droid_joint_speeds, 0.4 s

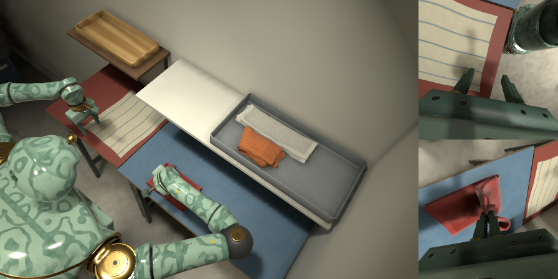R joints 102 45 -101 133 -138 71 -100, 435 -85 874, 30 36 -88, 2 92 38, 6. L joints 83 76 -74 123 -120 102 -77, 414 317 881, -2 -16 -99, -100 2 1, 60. Torso joints 235. Base. Camera 96 -479 1960, 45 29 -84, 60 -80 5

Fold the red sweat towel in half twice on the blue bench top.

[-0.06, 0.23, 0.01, 0.04, 0.08, -0.20, -0.11, 1.00, 0.00, 0.00, 0.00, 0.00, 0.00, 0.00, 0.00, 0.45, 0.000, 0.000, 0.000, 0.000]
